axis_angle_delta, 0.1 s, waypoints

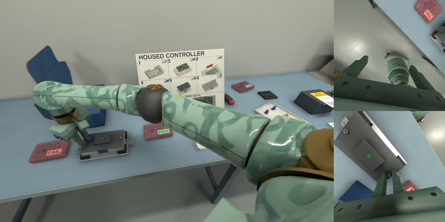R 610 -17 56, 0 -2 -100, -54 84 -1, 16. L 456 242 242, 0 0 -100, 0 -100 0, 110. Base. Head -39 41. Camera 159 -52 495, 58 -47 -66, -63 -78 0

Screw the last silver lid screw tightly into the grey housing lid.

right position: 0.1 0.0 0.0; rotation: 0.00 0.02 1.00 23.2; gripper: 0.0
left position: -0.1 0.0 0.0; rotation: 0.23 -0.89 0.40 0.1
base: 0.0 0.1 0.0
head: 0.9 -0.3
